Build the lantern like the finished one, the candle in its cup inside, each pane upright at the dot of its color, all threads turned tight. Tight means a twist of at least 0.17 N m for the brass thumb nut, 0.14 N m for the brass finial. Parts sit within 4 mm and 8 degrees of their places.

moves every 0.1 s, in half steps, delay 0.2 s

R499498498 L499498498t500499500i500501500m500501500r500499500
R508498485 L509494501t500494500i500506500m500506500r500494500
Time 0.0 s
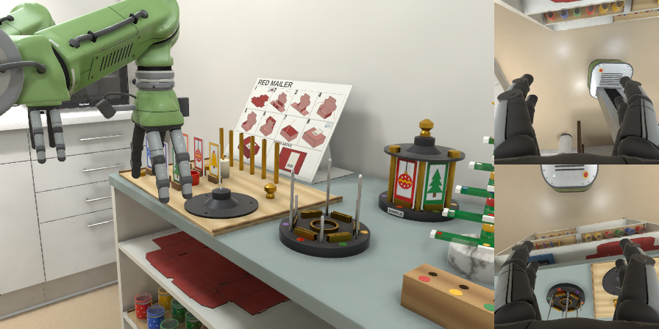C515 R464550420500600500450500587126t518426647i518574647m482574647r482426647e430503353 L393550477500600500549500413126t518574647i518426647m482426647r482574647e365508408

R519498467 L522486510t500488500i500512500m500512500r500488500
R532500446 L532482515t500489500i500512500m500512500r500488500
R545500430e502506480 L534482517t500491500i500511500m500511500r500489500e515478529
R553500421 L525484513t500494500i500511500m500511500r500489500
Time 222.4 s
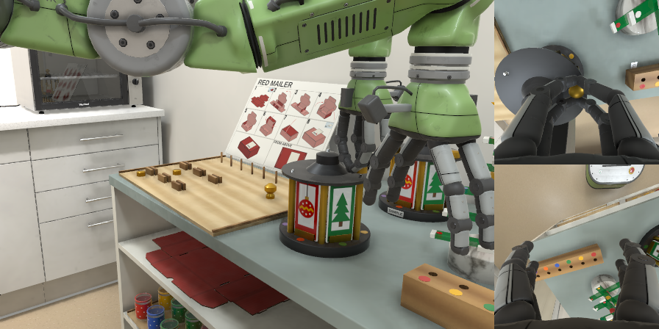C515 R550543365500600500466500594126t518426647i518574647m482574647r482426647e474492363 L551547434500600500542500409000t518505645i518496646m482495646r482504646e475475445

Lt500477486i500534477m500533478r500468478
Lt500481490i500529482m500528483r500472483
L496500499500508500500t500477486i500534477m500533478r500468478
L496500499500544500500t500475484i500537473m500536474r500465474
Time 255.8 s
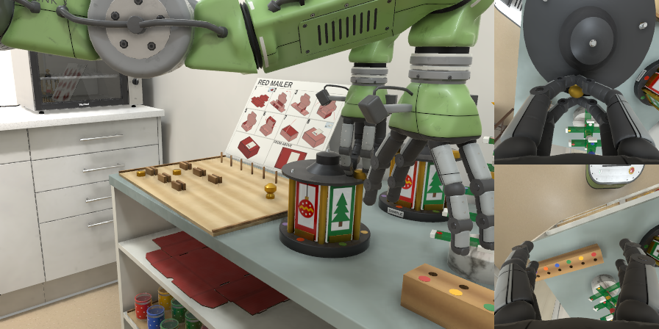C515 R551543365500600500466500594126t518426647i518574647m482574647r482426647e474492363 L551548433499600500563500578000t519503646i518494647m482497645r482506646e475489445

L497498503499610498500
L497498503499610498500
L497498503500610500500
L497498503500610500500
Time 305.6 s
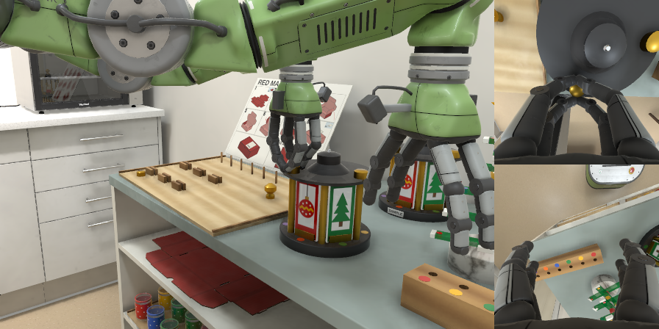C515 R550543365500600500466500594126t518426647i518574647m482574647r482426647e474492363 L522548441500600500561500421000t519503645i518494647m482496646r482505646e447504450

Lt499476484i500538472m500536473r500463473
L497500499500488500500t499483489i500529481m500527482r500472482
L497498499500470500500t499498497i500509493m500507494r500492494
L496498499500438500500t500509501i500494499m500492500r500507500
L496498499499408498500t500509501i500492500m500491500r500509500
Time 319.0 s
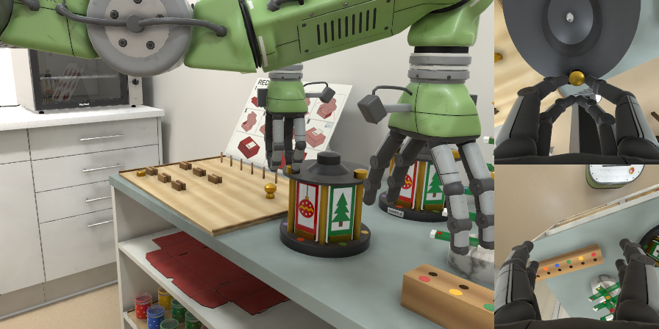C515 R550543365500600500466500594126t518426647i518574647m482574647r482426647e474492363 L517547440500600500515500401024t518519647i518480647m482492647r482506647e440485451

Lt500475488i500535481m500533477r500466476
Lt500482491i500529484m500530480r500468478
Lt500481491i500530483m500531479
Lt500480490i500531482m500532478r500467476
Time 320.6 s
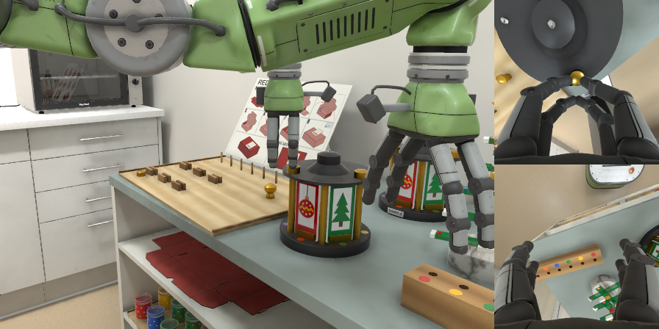C515 R550543365500600500466500594126t518426647i518574647m482574647r482426647e474492363 L517547442502600500488500401010t518512644i518486645m482495645r482504646e440486451

L499512504501536502500
L497512505501536502500
L499512504501538502500
L499512504501538504500
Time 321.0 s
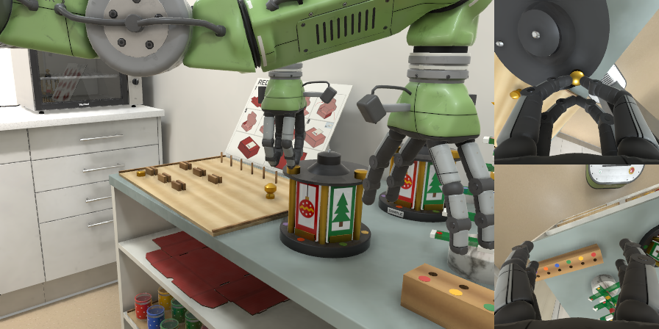C515 R550543365500600500466500594126t518426647i518574647m482574647r482426647e474492363 L518547443501600500460501408010t518512644i518486645m482495645r482504646e440487452

L499512504501536502500
L499512504501536502500
L499512504501536502500
L499512504501536502500
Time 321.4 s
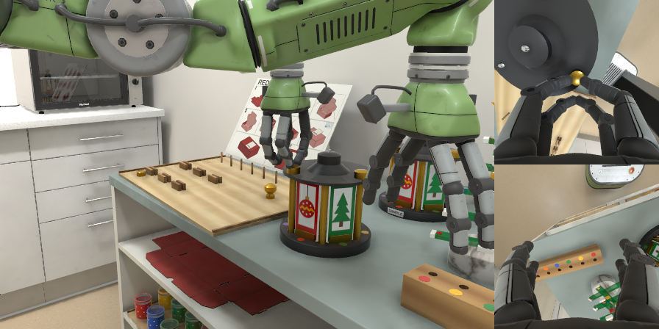C515 R550543365500600500466500594126t518426647i518574647m482574647r482426647e474492363 L518547444501600500437501422010t518512644i518486645m482495645r482504646e441488452

L501512502503538501500
L501512502503538503500
L501512502501536504500
L501512502501534502500
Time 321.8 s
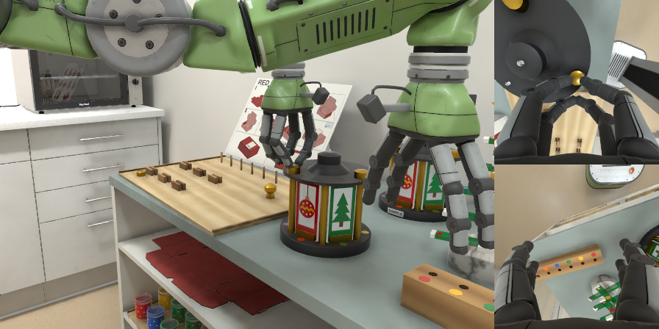C515 R550543365500600500466500594126t518426647i518574647m482574647r482426647e474492363 L519547445502600499419501442010t519512644i518486645m482495645r482504646e442489452

L498512501501522502500
hold
Le503556497
L496512499503502501500
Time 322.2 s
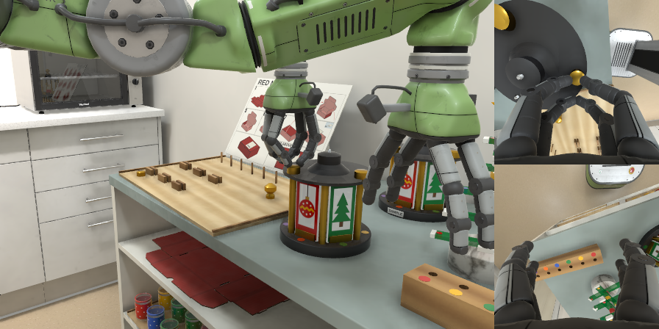C515 R550543365500600500466500594126t518426647i518574647m482574647r482426647e474492363 L520547445501600499408500461010t519512644i518486645m482495645r482504646e443489452

hold
hold
L496490499r500465475
L494464500t500486493i500525487m500523485r500476484
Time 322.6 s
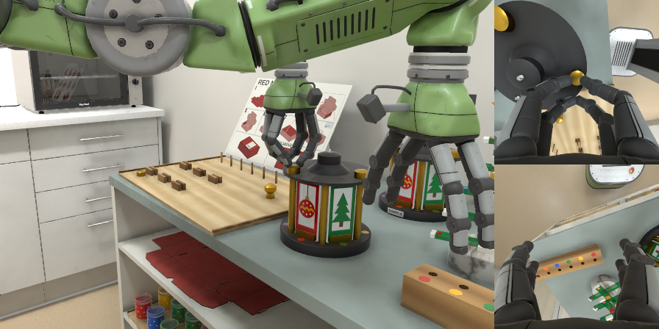C515 R550543365500600500466500594126t518426647i518574647m482574647r482426647e474492363 L520547445501600500408501461010t519512644i518486645m482495645r482504646e443489452

L497438509t500501500i500507497m500501497r500500497
L493434523t500519506i500484504m500484501r500518501
L489462554500498500500t500519505i500482504m500482501r500519501
L487496581500492500500t500513503m500484502
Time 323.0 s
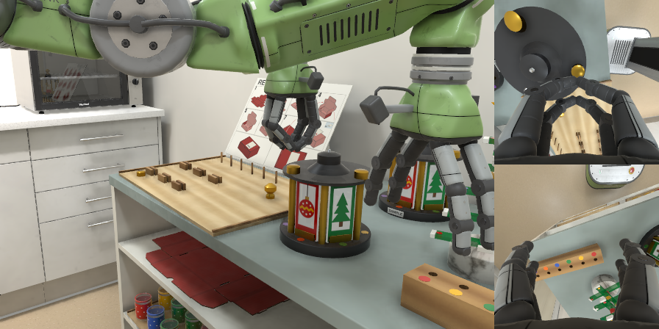C515 R551543365500600500466500594126t518426647i518574647m482574647r482426647e474492363 L520540446500600500408500462000t519505641i518494642m482494645r482505645e443486452

L486514596500486500500
L482518604500480500500
L474520604500472500500
L467520602500466500500
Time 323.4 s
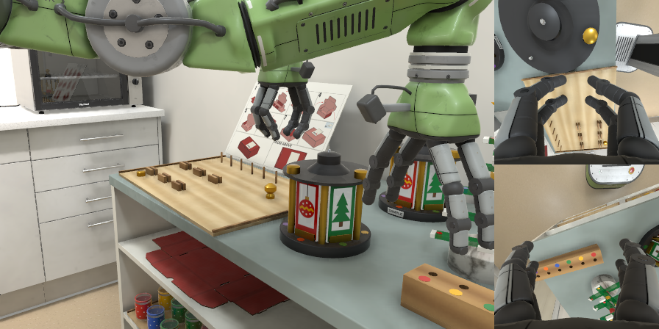C515 R550543365500600500466500594126t518426647i518574647m482574647r482426647e474492363 L518537464500600500411500455031t519524646i518476646m482477646r482523646e442485457

L461518598502464499500
L456516593502464499500
L452518590502464499500
L448518589503462501500
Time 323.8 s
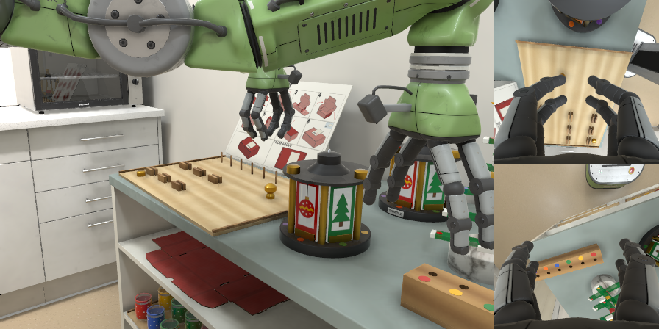C515 R550543365500600500466500594126t518426647i518574647m482574647r482426647e474492363 L511541487500600499425500434032t519524646i518476646m482477646r482524646e438486463

L443518587503462501500
L440518583500464500500
L436518578500464500500
L429518574502464499500
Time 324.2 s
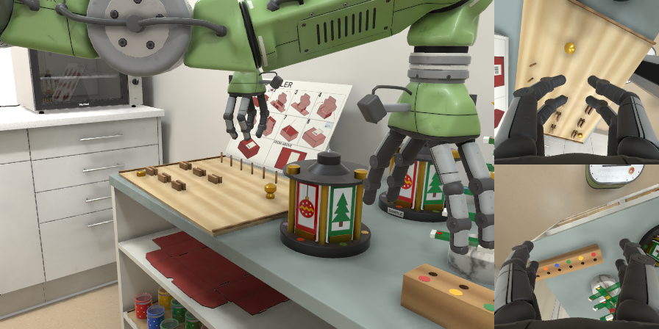C515 R550543365500600500466500594126t518426647i518574647m482574647r482426647e474492363 L499546506500600500447500415032t519524646i518476646m482476646r482524646e433488467

L426518571503464501500
L422518566503464501500
L419518563502464499500
L415518558500464500500
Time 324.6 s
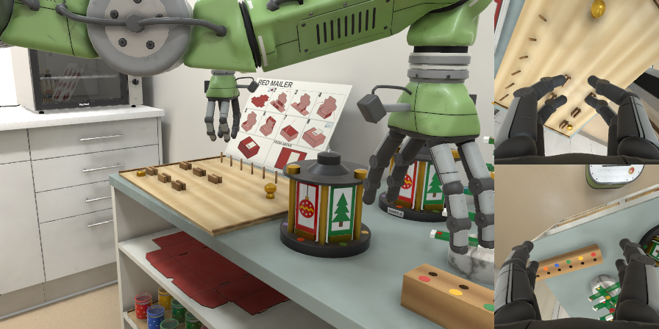C515 R550543365500600500466500594126t518426647i518574647m482574647r482426647e474492363 L484550522500600499472500404032t519524646i518476646m482476646r482524646e428489470

L412518552501464502500
L410518547503464501500
L406518542503464501500
L402518536501464502500
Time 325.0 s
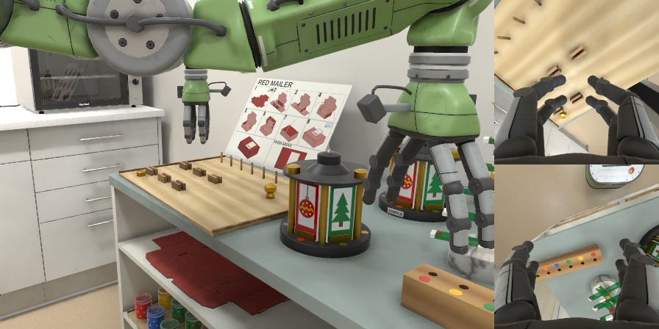C515 R550543365500600500466500594126t518426647i518574647m482574647r482426647e474492363 L465554535500600499499499400032t519524646i518476646m482476646r482524646e422491471

L399516531501466502500
L397518526500470500500
L395520520502478499500
L397522513503484501500
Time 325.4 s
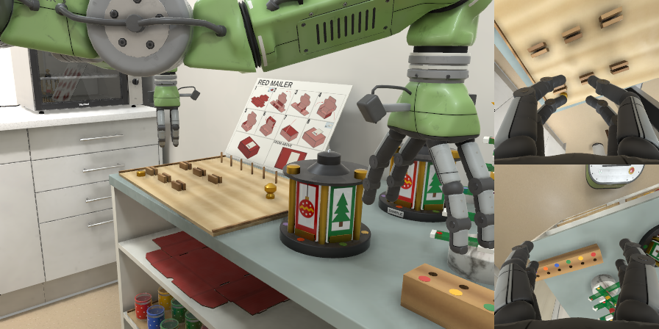C515 R550543365500600500466500594126t518426647i518574647m482574647r482426647e474492363 L444558543500600499525499403032t519524646i518476646m482476646r482524646e417492471

L414532506501490502500
L437544500501496502500
L466548500
L488544502
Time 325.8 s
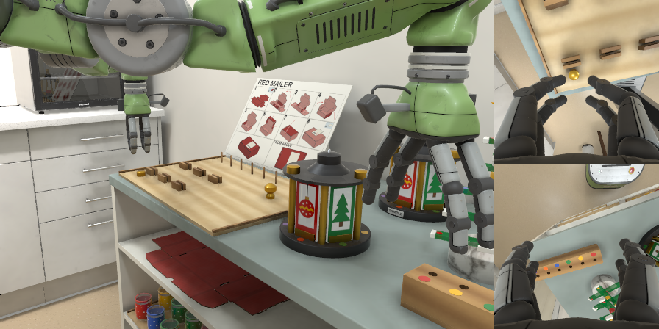C515 R550543365500600500466500594126t518426647i518574647m482574647r482426647e474492363 L424564546501600500536499407032t519524646i518476646m482476646r482524646e413494470

L498526501
L499508498
hold
hold
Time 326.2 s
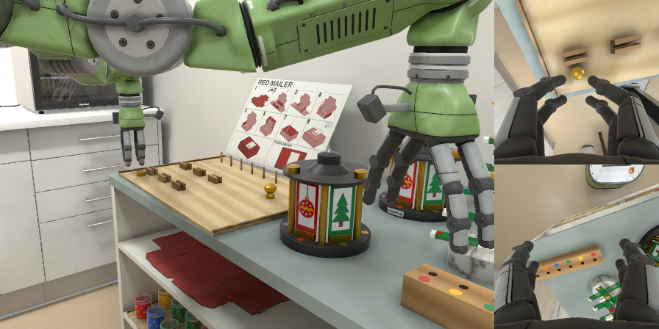C515 R550543365500600500466500594126t518426647i518574647m482574647r482426647e474492363 L421572546500600500536500407032t519524646i518476646m482476646r482524646e412498470

hold
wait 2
L501498497
hold
hold
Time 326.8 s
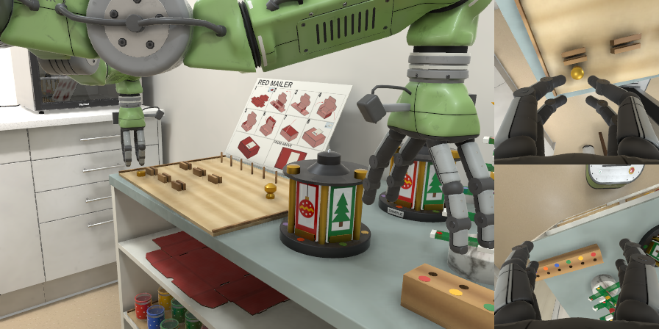C515 R550543365500600500466500594126t518426647i518574647m482574647r482426647e474492363 L421572546500600500536500407032t519524646i518476646m482476646r482524646e412498470

hold
L497508499
L497518499
L499524498
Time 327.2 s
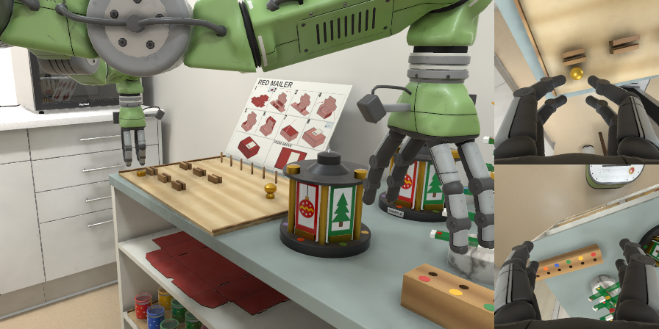C515 R550543365500600500466500594126t518426647i518574647m482574647r482426647e474492363 L421572545500600500536500407032t519524646i518476646m482476646r482524646e412498470

L499528498
L497530499
L497524499
L499512498
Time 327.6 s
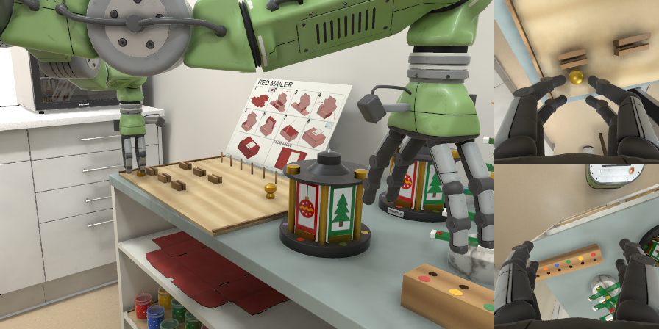C515 R550543365500600500466500594126t518426647i518574647m482574647r482426647e474492363 L421578545500600500536500407032t519524646i518476646m482476646r482524646e412500470

hold
hold
hold
Lt500495500i500504500m500504500r500496500
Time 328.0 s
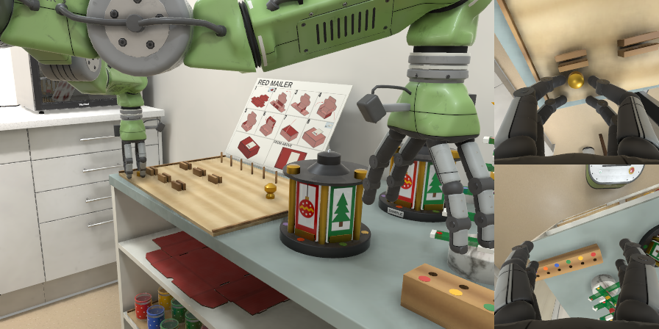C515 R550543365500600500466500594126t518426647i518574647m482574647r482426647e474492363 L421581545500600500536500407032t519524646i518476646m482476646r482524646e412501470

hold
Lm500504500r500496500
Lt500497500i500504500m500504500r500496500
Lt500498499m500503499r500497499
Lt500494498i500508498m500507498r500492498
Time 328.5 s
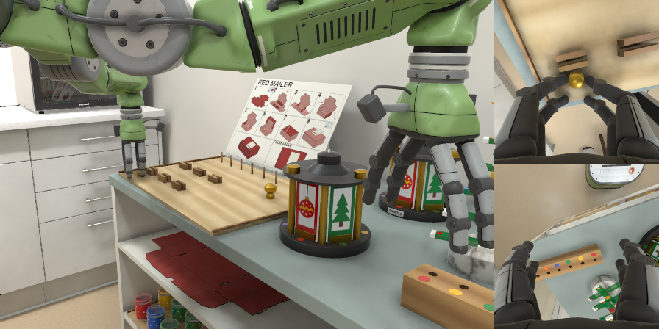C515 R550543365500600500466500594126t518426647i518574647m482574647r482426647e474492363 L422581545500600500536500407024t519519646i518479646m482480646r482520646e412501470

L497500499t500494498i500508497m500508497r500492497
Lt500496499i500506498m500504499r500496499
L494498502t500495499i500507498m500502500r500498500
L489498505m500501500r500499500
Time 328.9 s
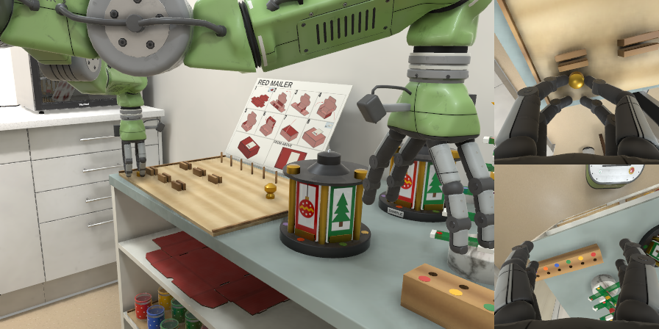C515 R550543365500600500466500594126t518426647i518574647m482574647r482426647e474492363 L421581545500600500536500407021t519518646i518481646m482487644r482512644e412501470

L485498507t500494498m500502500
L483498507m500501500
L487498506i500506498r500501500
Lt500496499i500506499m500498501
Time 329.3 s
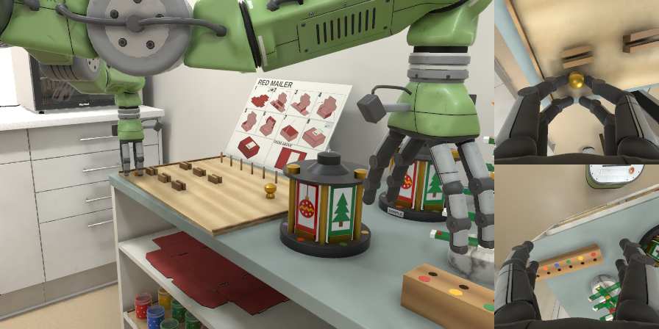C515 R550543365500600500466500594126t518426647i518574647m482574647r482426647e474492363 L419581546500600500536500407021t519518646i518481646m482489644r482511644e412501471

L497500499t500497499i500505499r500502501
hold
hold
Lt500498499i500503499
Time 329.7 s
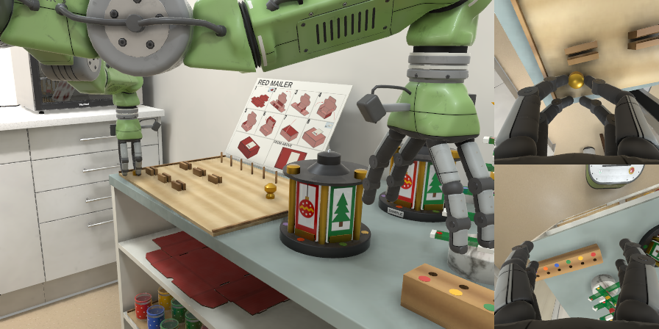C515 R550543365500600500466500594126t518426647i518574647m482574647r482426647e474492363 L418581547500600500536500407021t519518646i518481647m482487645r482513645e412501472

Lt500499500i500501500m500501500r500499499
Lt500501500i500499500m500499500r500500499
Lt500502500i500498500m500498500r500502500
Lt500502500i500497500m500497500r500503500
Lt500503500i500497500m500496500r500504500
Li500498500m500494501r500505501
Li500500499m500494501r500506502
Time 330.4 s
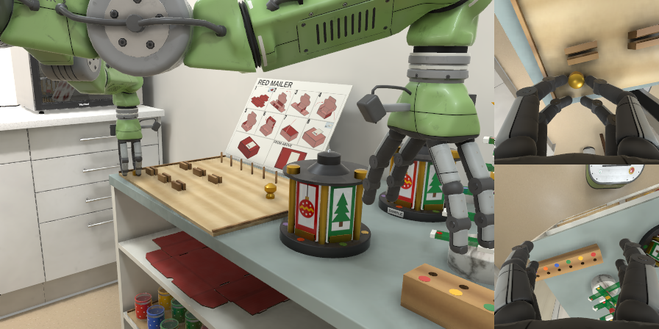C515 R550543365500600500466500594126t518426647i518574647m482574647r482426647e474492363 L418581547500600500536500407026t519520647i518478647m482485645r482514644e412501472

Li500501500m500495501r500505502
Lr500504501
L503498501
L511498503m500499500
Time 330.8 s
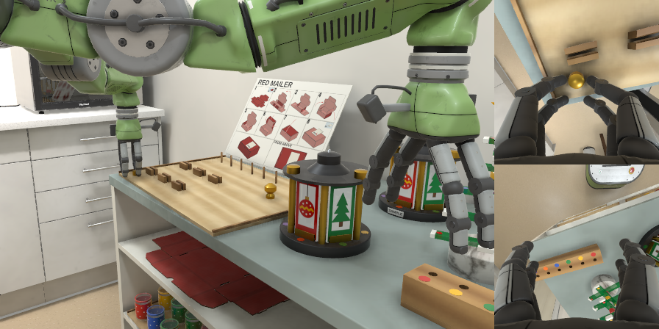C515 R550543365500600500466500594126t518426647i518574647m482574647r482426647e474492363 L418581547500600500536500407029t519522647i518477646m482480646r482520646e412501472

L516500505m500499500
L519500507
L514498506
hold
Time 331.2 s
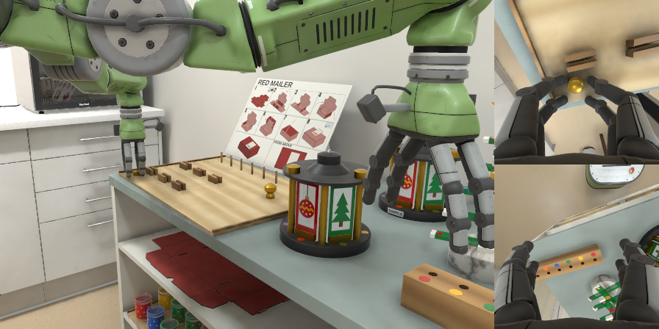C515 R550543365500600500466500594126t518426647i518574647m482574647r482426647e474492363 L421581548500600500536500407028t519522647i518478647m482478646r482522646e412501473

hold
hold
hold
Lt500497500i500503500m500502500r500498500
Lt500495500i500505500m500504500r500496500
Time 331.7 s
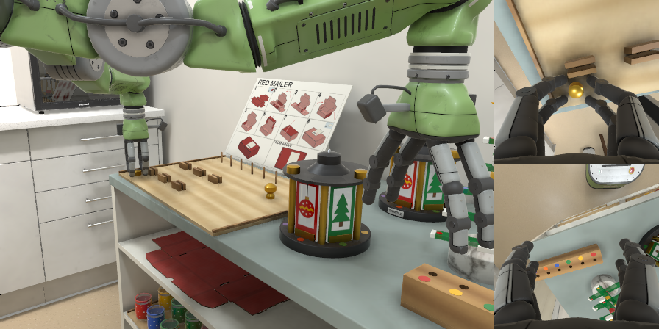C515 R550543365500600500466500594126t518426647i518574647m482574647r482426647e474492363 L422581549500600500536500407028t519522647i518478647m482478646r482522646e413501474

Lt500495500i500505500r500496500
Lt500495500i500505500m500504500r500496500
Lt500495500i500505500m500504500r500496500
Lt500495500i500505500m500504500r500496500
Lt500495500i500501500m500504500r500496500
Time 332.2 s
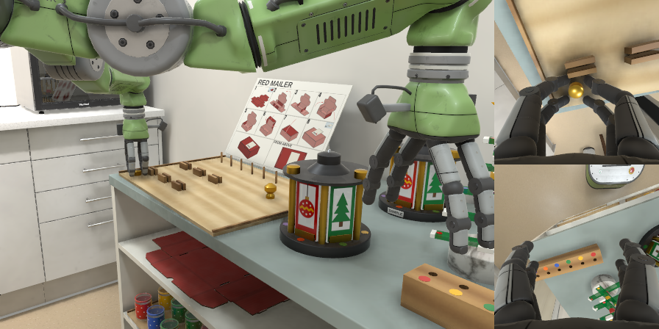C515 R550543365500600500466500594126t518426647i518574647m482574647r482426647e474492363 L422581549500600500536500407018t519517647i518483647m482482646r482518646e413501474

Lt500495500m500504500r500496500
Lt500495500m500504500r500496500
Lt500495500m500504500r500496500
Lt500495500m500504500r500496500
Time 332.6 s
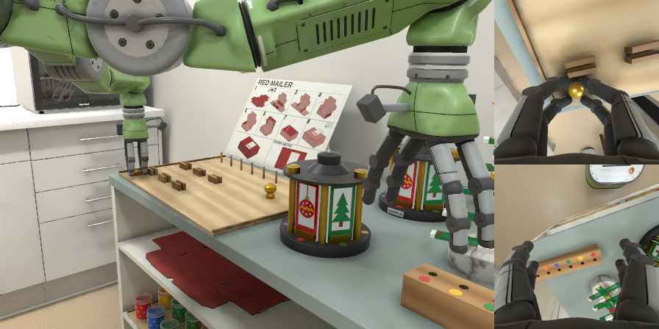C515 R550543365500600500466500594126t518426647i518574647m482574647r482426647e474492363 L422581549500600500536500407010t519510647i518485647m482486646r482514646e413501474

Lm500504500r500495500
L499496498m500505500r500495500
L502474499m500505500r500495500
L508450500i500502500m500503500r500498500
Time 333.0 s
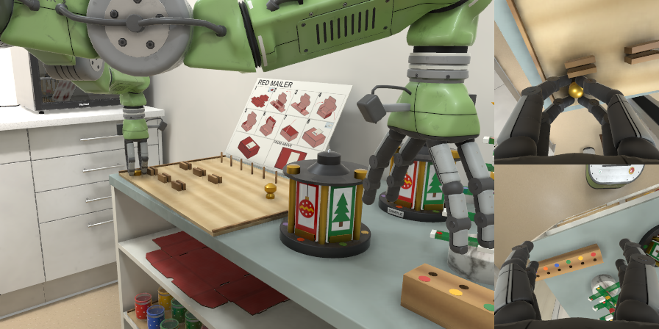C515 R550543365500600500466500594126t518426647i518574647m482574647r482426647e474492363 L422581549500600500536500407004t519505647i518484647m482490646r482509647e413501474

L534442496t500490495i500517493m500514493r500486493
L562446491t500480488i500531484m500528482r500472482
L584452487500498500500t500475483i500537476m500537473r500463473
L596458485i500534478m500535475r500465475
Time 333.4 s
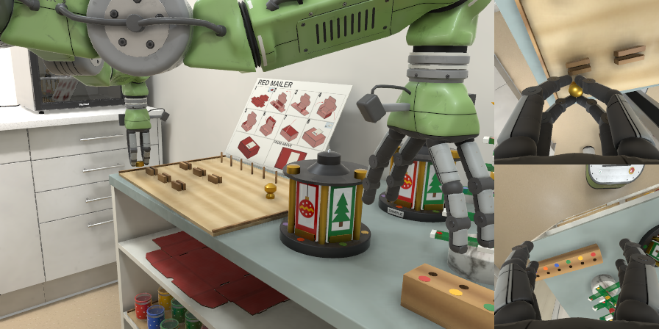C515 R550543365500600500466500594126t518426647i518574647m482574647r482426647e474492363 L426572549500600501536500407000t519503646i518488646m482493647r482506647e413498473

L600462479498498501500
L602462477497498499500
L600462471499496498500
L599462467
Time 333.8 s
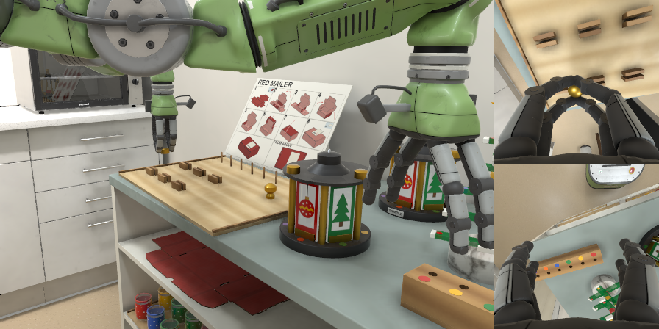C515 R550543365500600500466500594126t518426647i518574647m482574647r482426647e474492363 L446563545499600501537501407000t519500645i518491645m482495645r482504645e418493474

L598462464499496498500t499480487i500530482m500532479r500469479
L595462460t499479486i500532480m500533477r500467477
L593460457499498498500t499477484i500533478m500535475r500466475
L592462453499496498500
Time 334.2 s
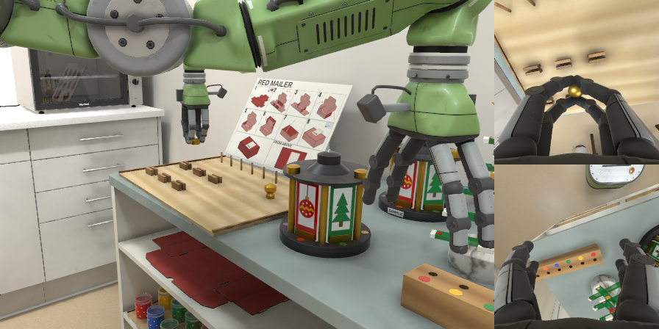C515 R550543365500600500466500594126t518426647i518574647m482574647r482426647e474492363 L468555539499600501539501408000t519500645i518491645m482495645r482504645e424489475

L588462448t500482489i500527485m500528482r500472482
L585462444497496499500t500485491i500524487m500525485r500475485
L582460439t500482489i500527484m500529482r500472482
L581460435500498500500t499483489i500526485m500527483r500473483
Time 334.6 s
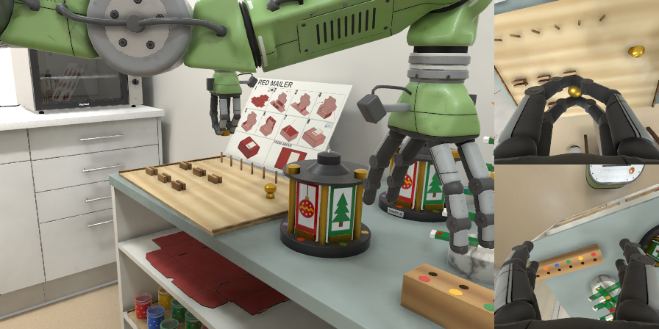C515 R550543365500600500466500594126t518426647i518574647m482574647r482426647e474492363 L487548530500600501542501409000t519500645i518491645m482495645r482504645e432485475

L577462432500496500500t499483490i500526486
L574462429499496498500t499484491i500524487m500525485r500475485
L571462426499496498500
L568462421t500483489i500526485m500527483r500473483
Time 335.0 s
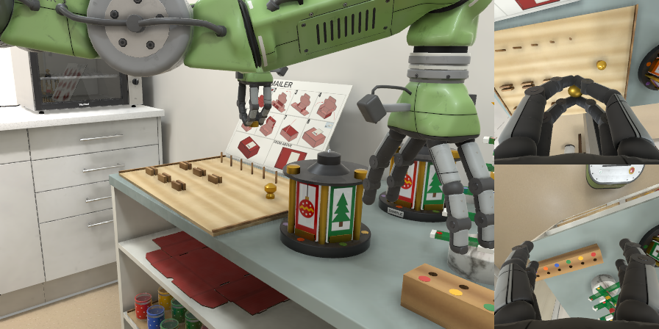C515 R550543365500600500466500594126t518426647i518574647m482574647r482426647e474492363 L507539515499600500544501410000t519500645i518491645m482495645r482504645e442479474

L563462418499498498500t500484490i500524487m500525485r500475485
L560460417499496498500t500483489i500526485m500527483r500473483
L558460415t499484491i500524487m500525485r500475485
L554462412498498501500t499483490i500526486m500527484r500473484
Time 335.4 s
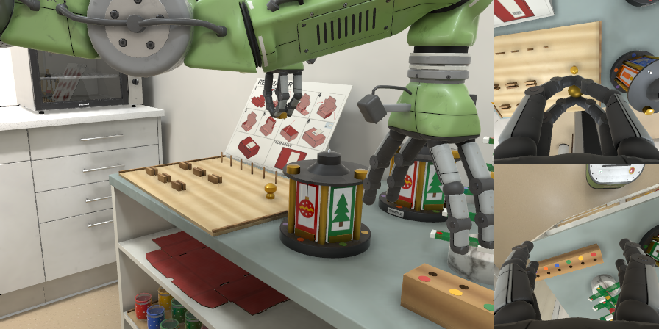C515 R550543365500600500466500594126t518426647i518574647m482574647r482426647e474492363 L521532500500600501546501411000t519501645i518491645m482495645r482504645e450473470

L549462409498498501500t499484491i500524487m500525485r500475485
L548462410499498498500
L539472417499498498500
L530486428
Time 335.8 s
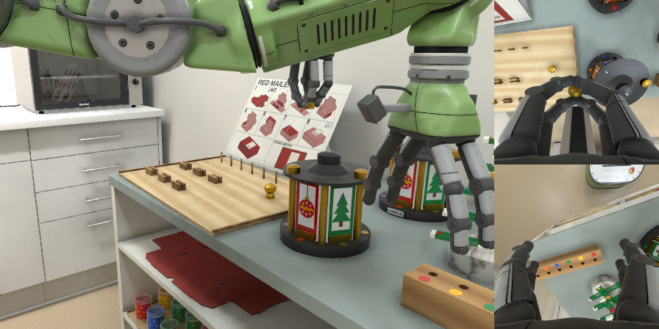C515 R550543365500600500466500594126t518426647i518574647m482574647r482426647e474492363 L535522478499600500548501412000t519501645i518491645m482495645r482504645e460468464

L517514455
L507536481
L499540496
L497532503
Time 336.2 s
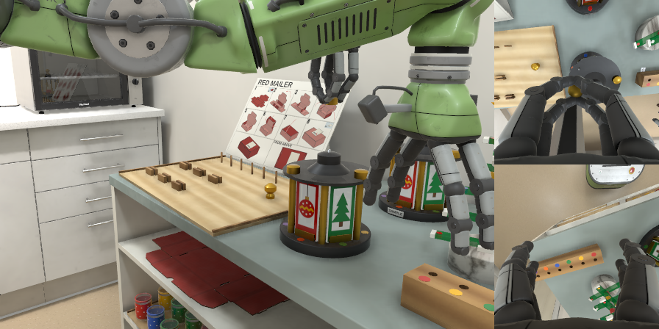C515 R550543365500600500466500594126t518426647i518574647m482574647r482426647e474492363 L543520463499600501549501413000t519501645i518491645m482495645r482504645e466466458

L497518503
hold
hold
hold
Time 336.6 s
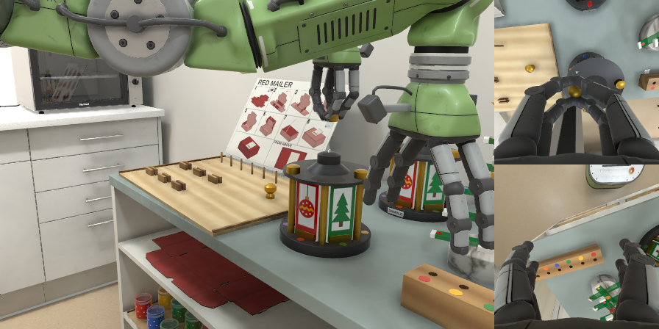C515 R550543365500600500466500594126t518426647i518574647m482574647r482426647e474492363 L543528462500600500549500413000t519501645i518491645m482495645r482504645e466470458

hold
L494498502
hold
hold
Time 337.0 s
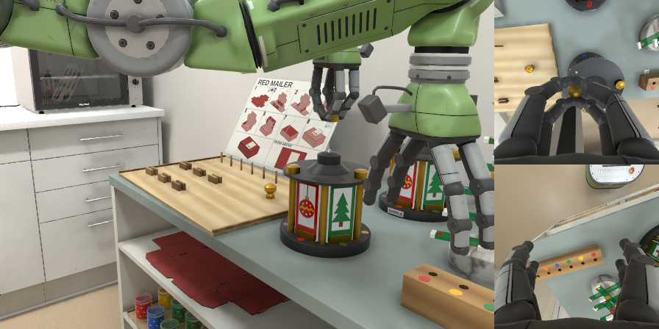C515 R550543365500600500466500594126t518426647i518574647m482574647r482426647e474492363 L543527462500600500549500413000t519501645i518491645m482495645r482504645e466470458

L496498501
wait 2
L498520501500496500500
L498542501500490500500
L498556501500488500500
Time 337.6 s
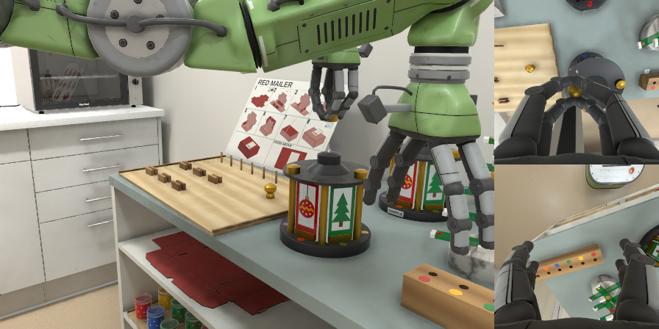C515 R550543365500600500466500594126t518426647i518574647m482574647r482426647e474492363 L543527463500600500549500413000t519501645i518491645m482495645r482504645e466470458

L497558499499488498500
L496556499499492498500t500483489i500526485m500527483r500473483
L496550501t500480487i500529483m500530480r500470480
L496536501t500484490i500524487m500525485r500475485
